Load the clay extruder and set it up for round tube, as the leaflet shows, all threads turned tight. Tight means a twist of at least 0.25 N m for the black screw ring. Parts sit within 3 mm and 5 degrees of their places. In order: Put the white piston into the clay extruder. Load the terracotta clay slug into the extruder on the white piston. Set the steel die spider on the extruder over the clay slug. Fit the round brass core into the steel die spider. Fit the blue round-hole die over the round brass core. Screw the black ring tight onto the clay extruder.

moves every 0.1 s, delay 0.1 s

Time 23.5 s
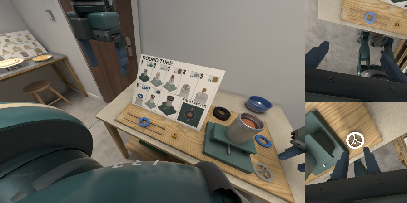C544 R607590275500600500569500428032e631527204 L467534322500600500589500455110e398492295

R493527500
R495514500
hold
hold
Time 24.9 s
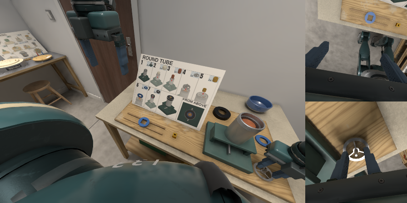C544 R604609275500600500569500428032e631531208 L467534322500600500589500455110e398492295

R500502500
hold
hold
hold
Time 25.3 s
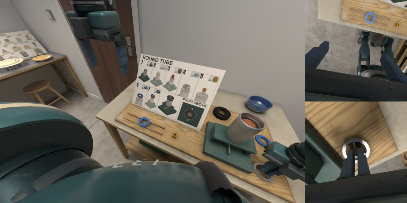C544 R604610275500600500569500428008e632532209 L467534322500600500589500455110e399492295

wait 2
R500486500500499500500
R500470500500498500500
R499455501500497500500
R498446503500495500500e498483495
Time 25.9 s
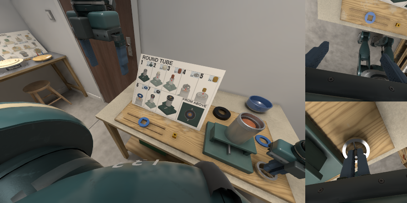C544 R604604275500600500570500429007e631530207 L467534322500600500589500455110e398492295

R496442505500493500500e498481499
R493443508500491500500e497479506
R490445512500490500500
R486446516500490500500
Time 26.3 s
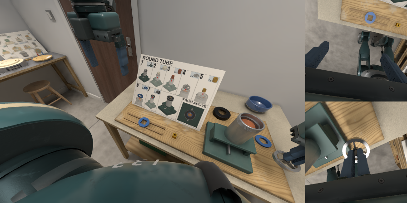C544 R603580276500600500577500437007e630523207 L467534322500600500589500455110e398492295

R480451522499490500500
R474460529500491500500
R469476535500491500500e486476542
R467492537500492500500e484482544
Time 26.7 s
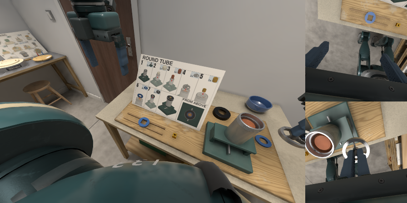C544 R594558286500600500586500449007e627512219 L467534322500600500589500455110e398492295

R472504532501495500500e486491537
R480509523501497500500
R490506512
hold
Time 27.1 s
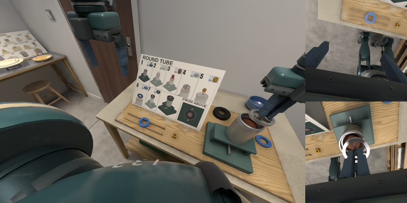C544 R582558299500600500590499457007e621507236 L467534322500600500589500455110e399492295

hold
hold
R501506499
R501511499
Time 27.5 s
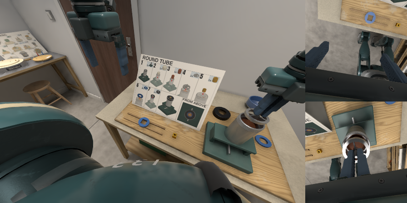C544 R581558300500600500590500457007e620507237 L467534322500600500589500455110e398492295

R500513499
R500513500
R500511500
R500509500500499500516
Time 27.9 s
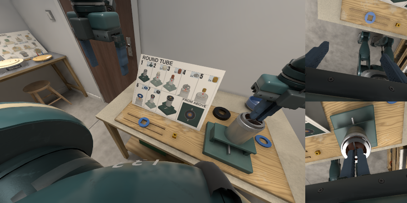C544 R581564300500600500590500457007e621509237 L467534322500600500589500455110e398492295

R500505500
hold
hold
hold
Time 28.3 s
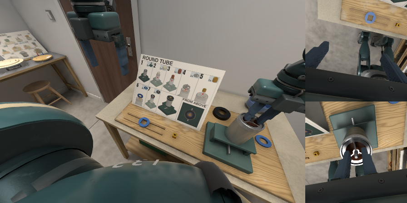C544 R581566300500600500591500458023e622511237 L467534322500600500589500455110e398492295

hold
R503487501500501500500
R508475504500502500520
R523475511500503500500e497491498
R538483518500505500500
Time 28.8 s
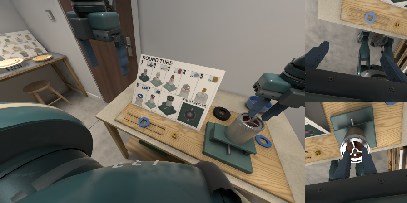C544 R583561301500600500590500456028e621509237 L467534322500600500589500455110e398492295

R546499521500506500500
R547516520500507500500
R545529518500508500500
R540536516500509499500
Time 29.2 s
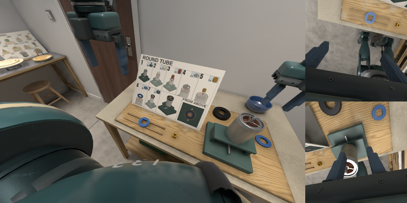C544 R601560309499600500586500449043e622511238 L467534322500600500589500455110e398492295

R537541514500509499500
R535544513501508499500e501517510
R533545513501508499500
R532544513500508499500
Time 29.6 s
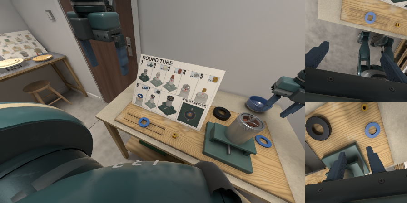C544 R618577316499600500578500438043e622519241 L467534322500600500589500455110e398492295

R532544512500507500500
R531541512501505500500
R526533510501504499500
R519523508
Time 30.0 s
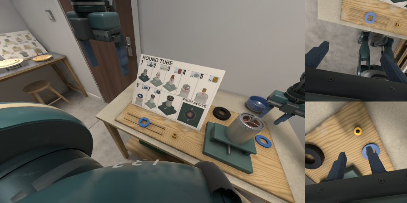C544 R632596321499600500571500430043e621529249 L467534322500600500589500455110e398492295

R510512505
R503504502
hold
R499499500500501500500
